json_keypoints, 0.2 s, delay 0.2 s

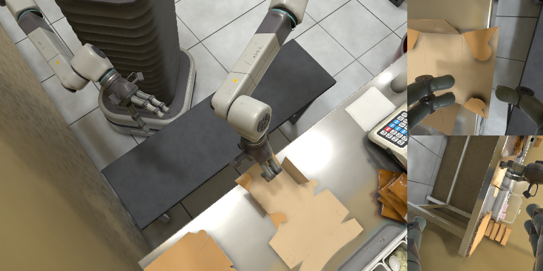R 449 212 60, 49 78 -39, -6 48 88, 126, tips 0 -75 146, 12 74 147, -12 74 147. L 536 527 30, 24 27 -93, -63 -69 -36, 46, tips 0 32 130, 12 -31 131, -12 -31 130. Camera 750 392 869, -32 -4 -95, -13 99 1
{"right": {"points": [390.0, 118.6, 106.4, 453.4, 177.3, -4.4, 444.3, 247.0, 123.7], "thumb": [0.0, -75.0, 145.5], "index": [11.5, 73.7, 146.7], "middle": [-11.5, 73.7, 146.7]}, "left": {"points": [507.3, 495.0, 141.9, 515.0, 504.1, 18.0, 556.9, 549.6, 41.7], "thumb": [0.0, 32.3, 129.9], "index": [11.5, -31.2, 130.6], "middle": [-11.5, -30.8, 130.5]}}

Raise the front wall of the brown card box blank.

{"right": {"points": [390.0, 118.5, 106.3, 453.4, 177.2, -4.5, 444.3, 246.9, 123.6], "thumb": [0.0, -74.9, 145.6], "index": [11.5, 73.6, 146.7], "middle": [-11.5, 73.6, 146.7]}, "left": {"points": [508.4, 496.8, 108.0, 518.0, 505.5, -15.9, 559.8, 551.3, 8.4], "thumb": [0.0, 32.1, 129.8], "index": [11.5, -31.2, 130.5], "middle": [-11.5, -30.9, 130.4]}}
